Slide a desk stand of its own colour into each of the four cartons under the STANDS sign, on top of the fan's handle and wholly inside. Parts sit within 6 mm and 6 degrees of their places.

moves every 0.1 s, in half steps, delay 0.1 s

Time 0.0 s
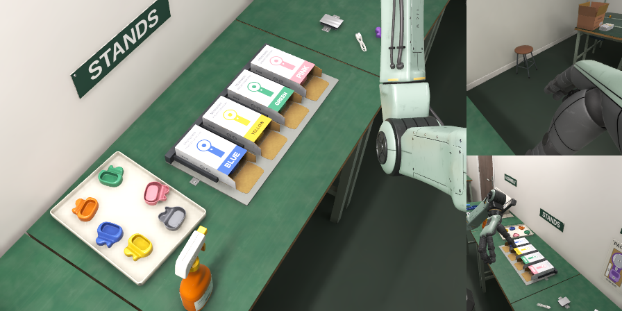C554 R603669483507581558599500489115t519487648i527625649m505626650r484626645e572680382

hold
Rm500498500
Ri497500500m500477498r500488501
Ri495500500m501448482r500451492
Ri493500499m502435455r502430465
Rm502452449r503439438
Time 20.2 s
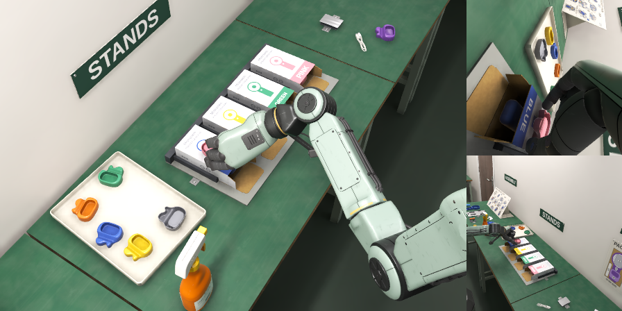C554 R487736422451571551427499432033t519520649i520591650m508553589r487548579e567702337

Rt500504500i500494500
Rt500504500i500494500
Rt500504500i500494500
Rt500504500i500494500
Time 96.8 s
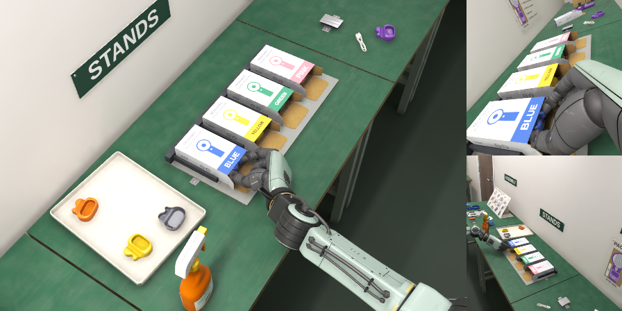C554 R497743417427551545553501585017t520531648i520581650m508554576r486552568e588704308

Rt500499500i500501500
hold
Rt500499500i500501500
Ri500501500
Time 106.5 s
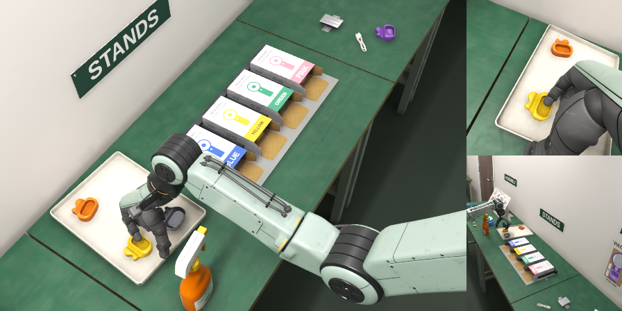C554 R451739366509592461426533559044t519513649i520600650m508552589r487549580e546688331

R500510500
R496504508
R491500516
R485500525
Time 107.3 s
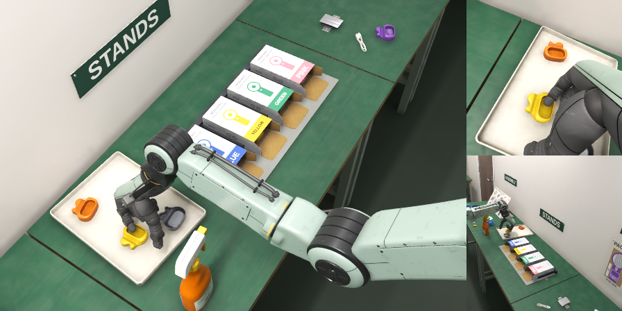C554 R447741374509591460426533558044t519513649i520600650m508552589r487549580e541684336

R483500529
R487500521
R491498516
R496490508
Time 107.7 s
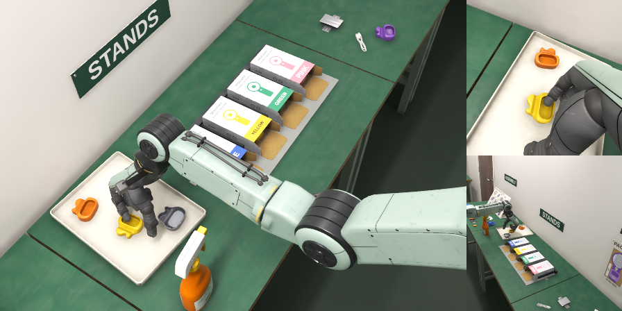C554 R443741380509591460426533559044t519513649i520600650m508552589r487549580e536678341

R498478502502500500500
R498474500506498502500
R498476502512494503500
R494480506518488505500
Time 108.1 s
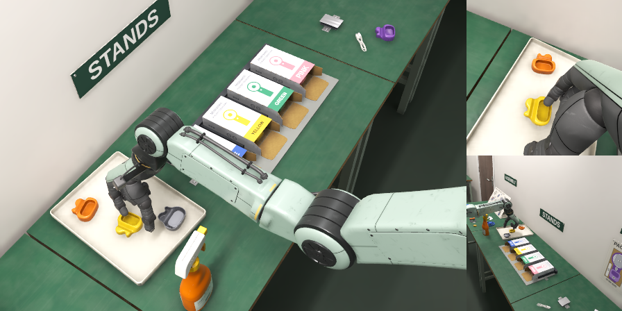C554 R443737381509593464425530559044t519513649i520600650m508552589r487549580e535678341

R490486508524484509500
R490492510528484509500
R490496510528486511500
R490496510526488511500
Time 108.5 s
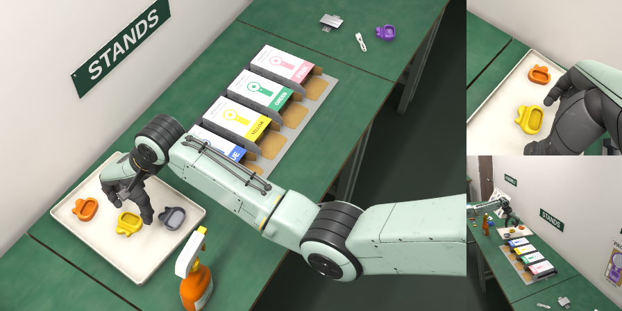C554 R440734383506598482417514554044t519513649i520600650m508552589r487549580e538681337

R492498508526488511500
R492498508520490509500
R496498506512494507500
R498500502506498504500
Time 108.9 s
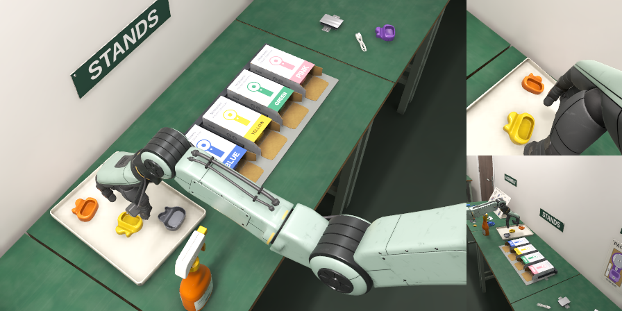C554 R438733386499600499412500548044t519513649i520600650m508552589r487549580e541685333

R500502500
hold
hold
R500514496500496500500
R498530492500492498500
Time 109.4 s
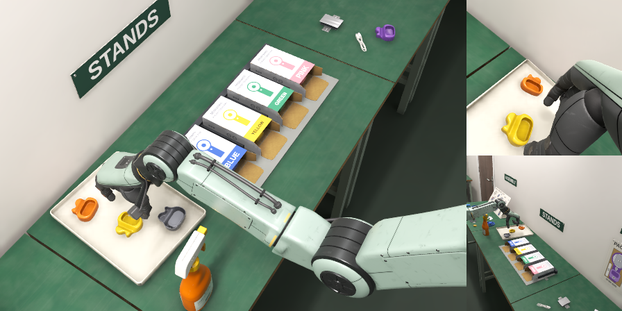C554 R438734386498600500412498548044t519513649i520600650m508552589r487549580e542686333

R498542492500492498500
R496542492500494500500
R498536494500496500500
R500524498
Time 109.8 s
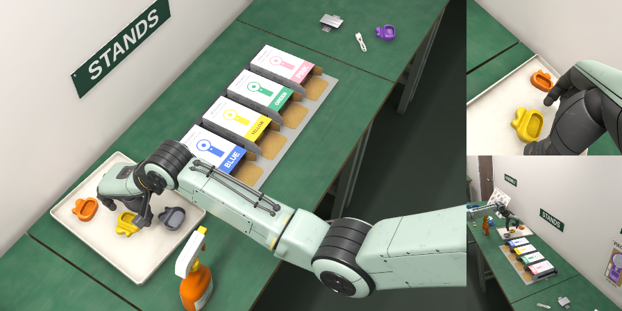C554 R437742384499600500410499543044t519513649i520600650m508552589r487549580e542686333

R500514500
R500510500
hold
R500502500
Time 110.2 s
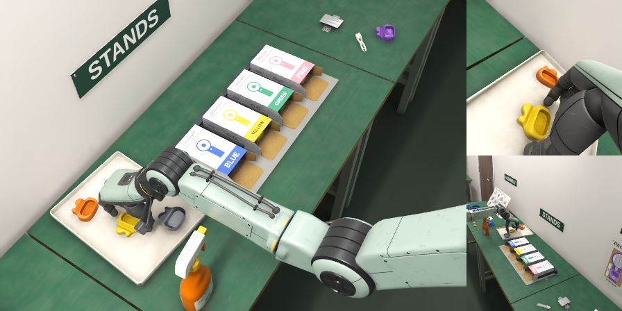C554 R437746384499600500409499542044t519513649i520600650m508552589r487549580e542686333

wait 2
Rt500506500i500497500
Rt500507500i500495500
Ri500495500
Rt500505500i500495500
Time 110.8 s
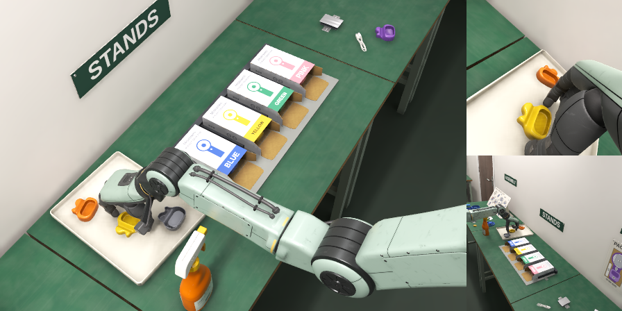C554 R437746384499600500409499542038t519517649i520596650m508552589r487549580e542686333

Rt500504500i500495500
Rt500504500i500495500
Ri500495500
Ri500497500
Rt501509499i501492499m500500498r500500498
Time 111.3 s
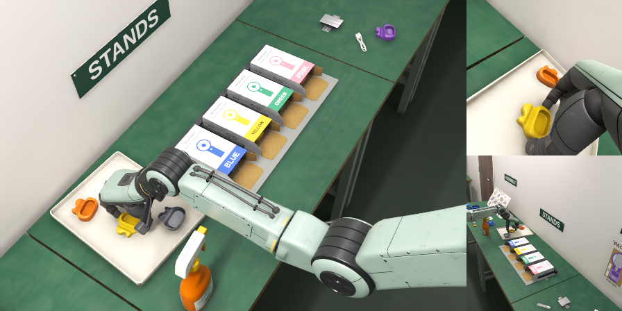C554 R437746384499600500409499542034t519519649i520591650m508552589r487549580e542686333

Rt501515498i501487498m500500496r500500496
Rt501516497i501486497
Rt501517497i501484497m501500496r500500496
Rt501517497i502484497m501500496r500500497
Rr500500497
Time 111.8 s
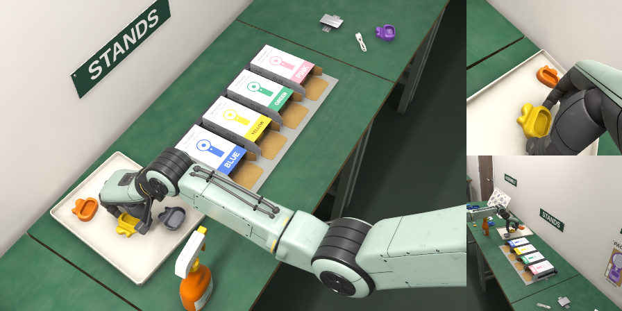C554 R437746384499600500409499542031t519520649i519590650m508552584r487549575e542686333

Rm500500496r500501497
R500494500
R502482502m500500496r500501497
R506470510500492502500
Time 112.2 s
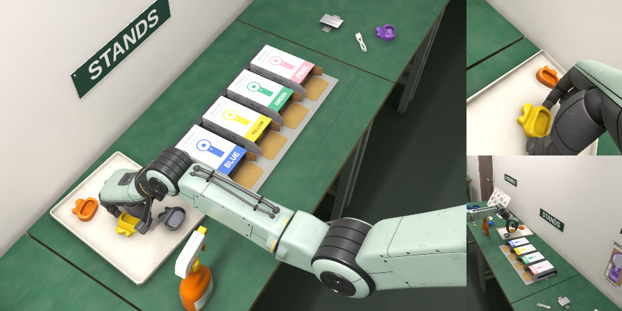C554 R437745384499600500409499542031t519520649i519590650m508552580r487550571e542686333

R511466521500484502500m500501497r500501497
R521468533500476500500
R526474543500470498500
R528480547500466500500m500501499r500501499
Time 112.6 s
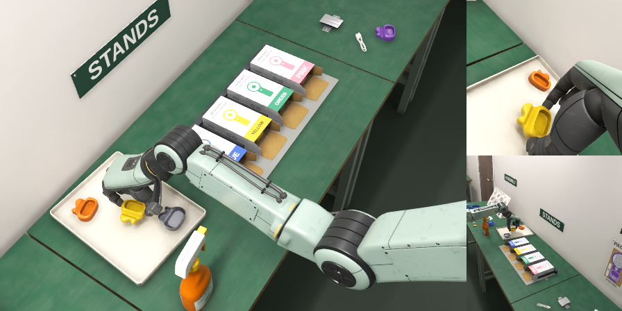C554 R441738389498600501404498529032t519520649i519590650m508553577r486551568e543685336

R528486547498464500500
R530486547498464500500
R532488545500464500500
R536488542500464498500
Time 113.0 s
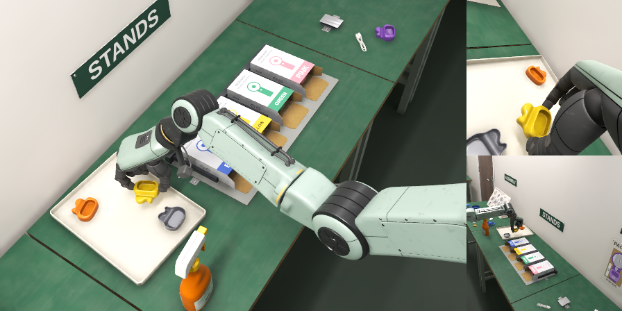C554 R447735400498600500400498502032t519520649i519590650m508554576r486552567e543680346

R540488540500464498500
R544488536500466500500
R551490532498466500500
R553490530498464498500
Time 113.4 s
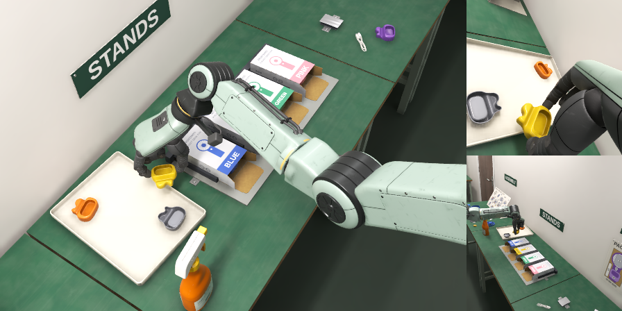C554 R456732408498600500403498476032t519520649i519590650m508554576r486552567e543674356

R557488529500464498500
R561488523500464500500
R565490519500464500500
R569490517500466498500
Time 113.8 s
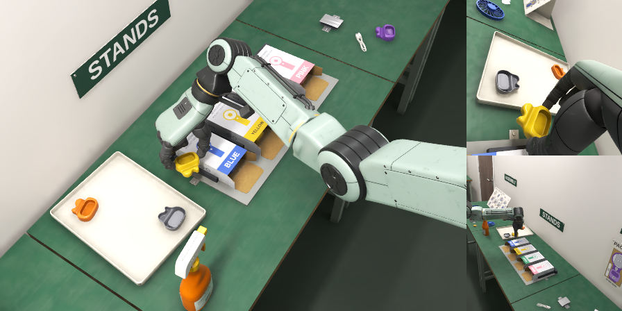C554 R469730414498600500414498450032t519520649i519590650m508554576r486552567e545668365

R571492515498466498500
R569496513498464498500
R569502513500464498500
R560512511500470496500
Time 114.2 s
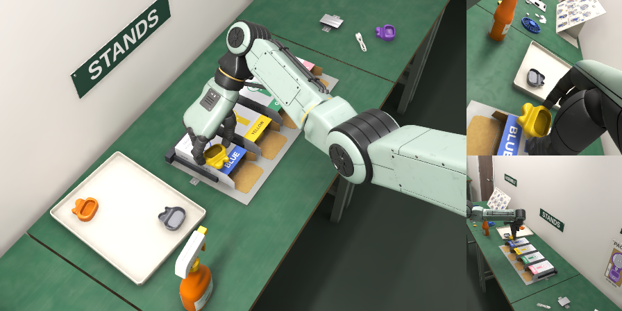C554 R485729417498600499430498428032t519520649i519590650m508554576r486552567e549665371

R544520508500480496500
R524522505500488498500
R510522502t500516498
R504516500
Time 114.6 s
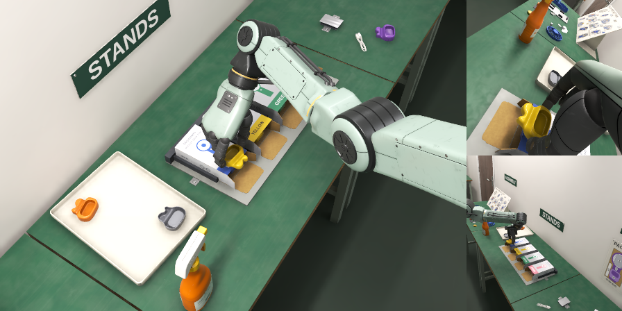C554 R493733419499600499441499419032t519520649i519590650m508554576r486552567e551662374

R500510500
R500506500
hold
hold
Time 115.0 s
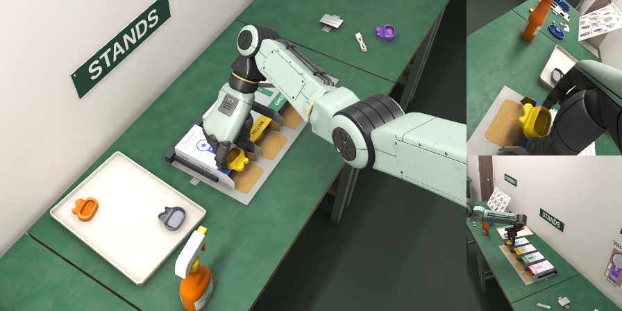C554 R493735419500600499441499420032t518520649i519590650m508554576r486552567e550661375

hold
Rt500509499i501492499
Rt501500500i500499500
Rt500499500i500501500
hold
Rt500499500i500501500
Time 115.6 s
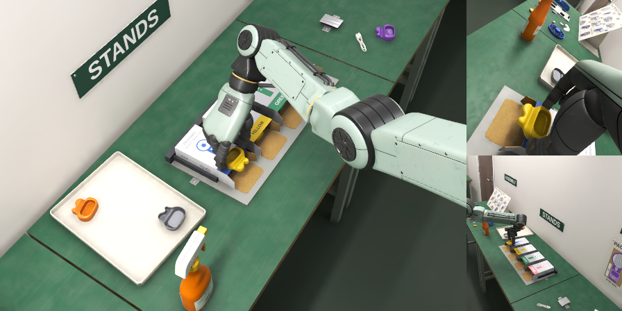C554 R493735419500600499441499420035t519518649i519591650m508554576r486552567e551661375

Ri500501500
Rt500496500i500504500
hold
Rt500498500m500499503r500499502
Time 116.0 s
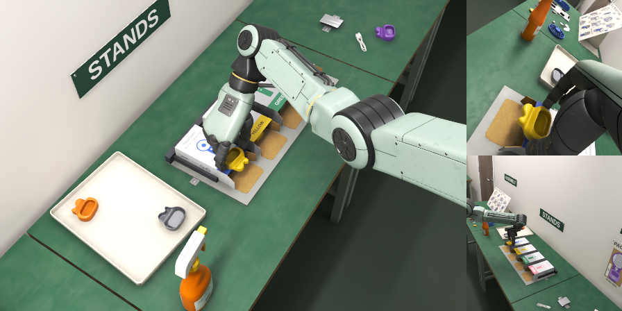C554 R493735419500600499441499420038t519516649i519594650m508554576r486552567e551661375

Rm500499507r500499506
R500496500r500499506
R500486500498504498500m500500507r500499507
R500482500498510498500t501501500m499500507r500499506
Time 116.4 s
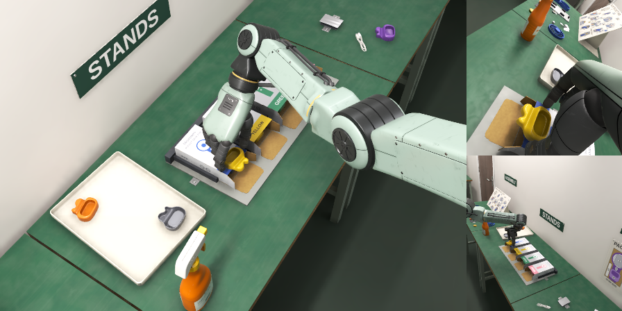C554 R493734419500600499440499420040t519515649i519596650m508553582r487550573e551661375

R500486500498518498500r500498505
R502490498496526496500m500500504r500499503
R502492498494532494500
R502494498492536494500r500500501
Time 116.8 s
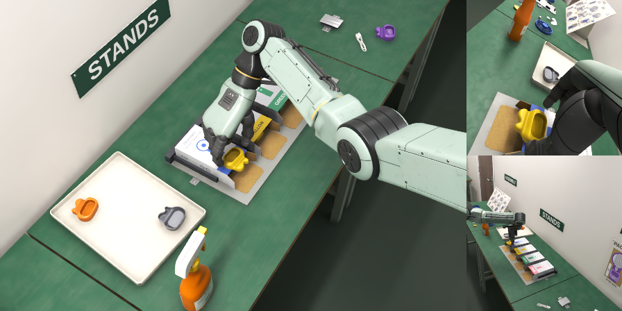C554 R493731419503600497428499430039t519516649i519596650m508553589r487548579e553665373

R502496500492536496500
R502498500492536496500
R502500500492536496500
R502500500492538496500
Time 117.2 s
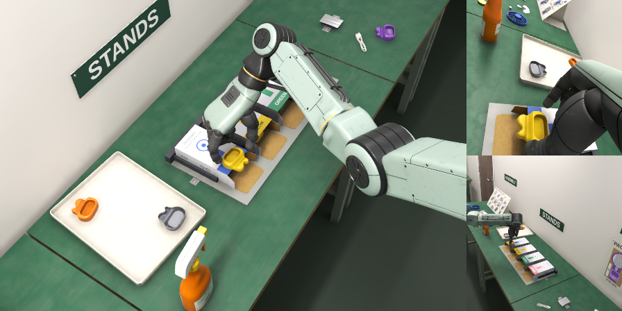C554 R494730419505599489412499453039t520516649i519596650m508553589r487548580e557671369

R504500498492538498500
R504498500492536498500
R504498500492536498500
R504500500492536498500
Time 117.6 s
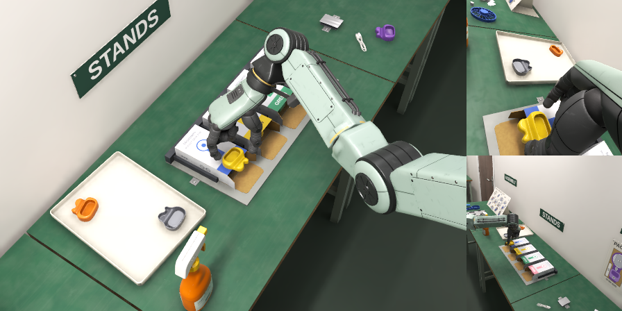C554 R495730418503598482402500480039t520516649i519596650m508553589r487548580e561677364

R506500500492536500500
R506500500492536502500
R504500498490536502500
R504500498490536502500
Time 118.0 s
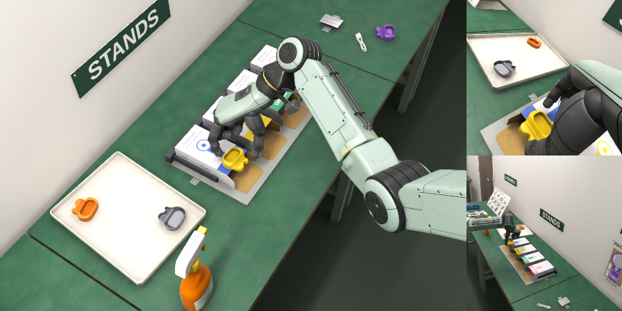C554 R495730418497597475400499508039t520516649i519596650m508553589r487548580e565683359

R506500498492536502500
R506500498492536502500
R506498498492536502500
R506500498492536504500
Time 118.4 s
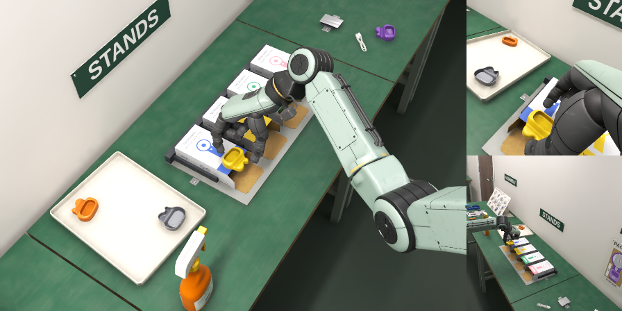C554 R496729418489595470406500535039t520516649i519596650m508553589r487548580e569688353

R506500498494536504500
R506500498494536504500
R506500496494538506500
R506500496494536506500
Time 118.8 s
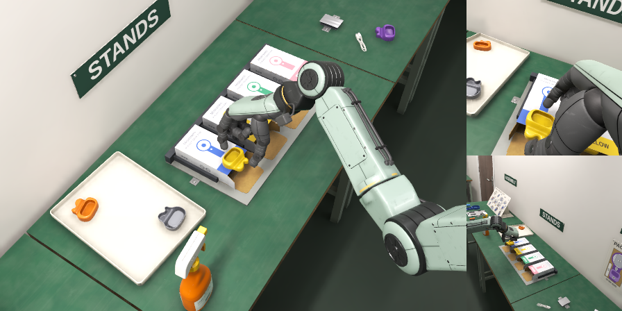C554 R497729417477593470420500560039t520516649i519596650m508553589r487548580e573693345

R506500496494536506500
R506500496494536508500
R506500494494536508500
R506500494496536506500
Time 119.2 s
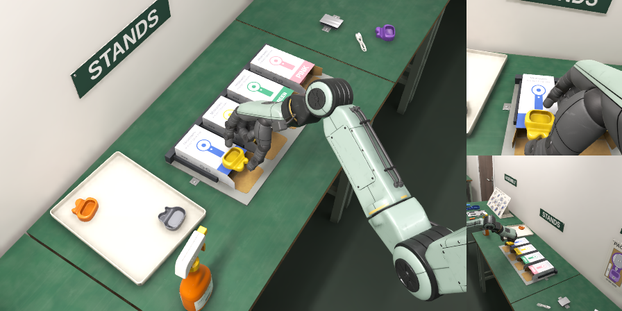C554 R498729417464590474440500580039t520516649i519596650m508553589r487548580e577698336

R504500494496536508500
R504500494496536508500
R506500496498538508500
R506500494498538508500
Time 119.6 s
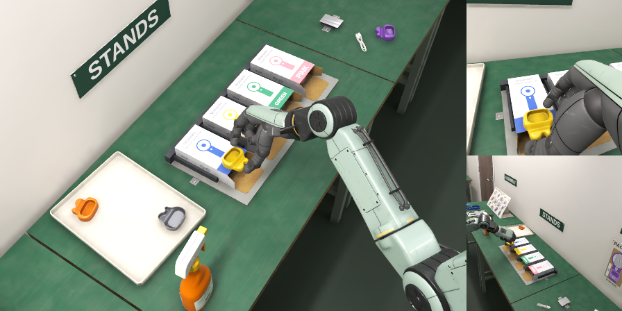C554 R499729416453586482465500594039t520516649i519596650m508553589r487548580e580701327

R506500492498536508500
R504500492500536508500
R504502494500536510500
R502502494500536510500
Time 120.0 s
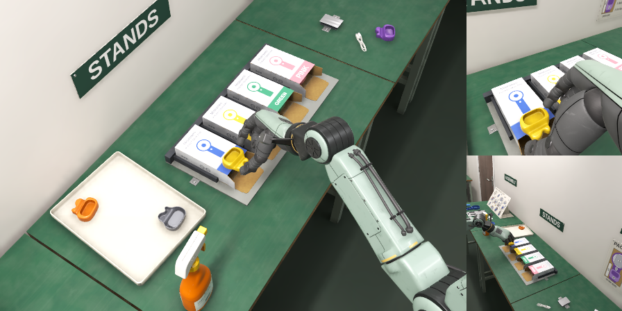C554 R500729415444583496492500600039t520516649i519596650m508553589r487548580e583703319

R502500492500536508500
R504500492502538508500
R504500492502538508500
R502502492502536508500
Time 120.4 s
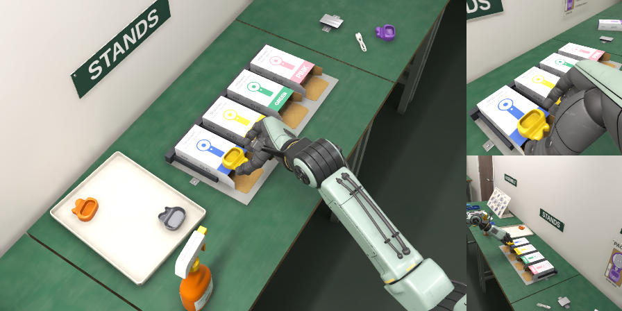C554 R500729414440579513520500598039t520516649i519596650m508553589r487548580e586704313

R500504494504536510500
R502510492504538508500
R502516492504538508500
R500524494504530506500
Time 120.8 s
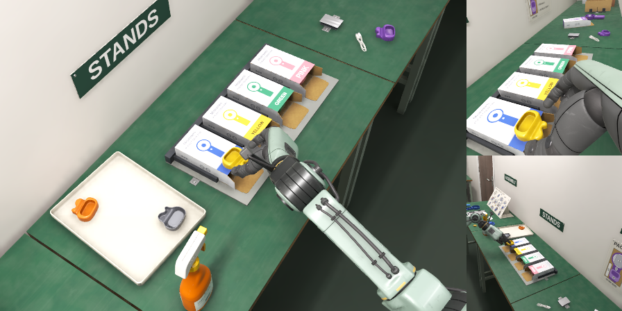C554 R501730414441574531547500588039t520516649i519596650m508553589r487548580e586704310

R498534496502520504500
R500532498502512502500
hold
hold
